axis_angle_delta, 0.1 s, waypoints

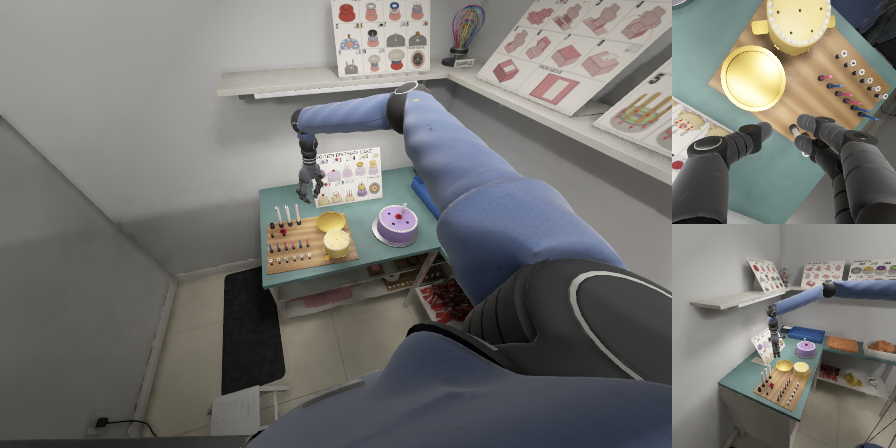R 931 -341 209, -9 8 -99, -29 95 10, 30, tips 0 -27 177, 15 26 178, -15 25 178. Base. Camera 130 -46 919, 60 -32 -73, -48 -88 0

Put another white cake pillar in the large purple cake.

position: 4.3 8.5 -0.5; rotation: -0.12 -0.17 -0.98 3.7; gripper: 2.9; thumb: 0.0 0.0 -0.1; index: 0.0 0.0 0.0; middle: 0.0 -0.1 -0.1
